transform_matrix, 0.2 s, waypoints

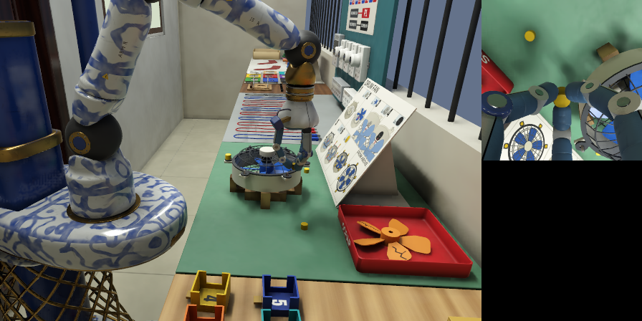R 455 191 940, 1 0 -100, -70 72 -1, 10, tips 0 -12 146, 11 6 146, -12 7 146. Base. Camera 613 -569 1256, -33 87 -38, 93 36 1
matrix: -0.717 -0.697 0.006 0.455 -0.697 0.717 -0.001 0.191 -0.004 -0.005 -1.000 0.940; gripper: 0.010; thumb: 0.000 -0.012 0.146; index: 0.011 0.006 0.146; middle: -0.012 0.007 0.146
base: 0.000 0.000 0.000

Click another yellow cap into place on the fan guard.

matrix: -0.706 -0.708 -0.001 0.439 -0.708 0.706 -0.006 0.217 0.005 -0.004 -1.000 0.950; gripper: 0.000; thumb: 0.000 -0.002 0.141; index: -0.002 -0.001 0.138; middle: 0.001 0.000 0.139
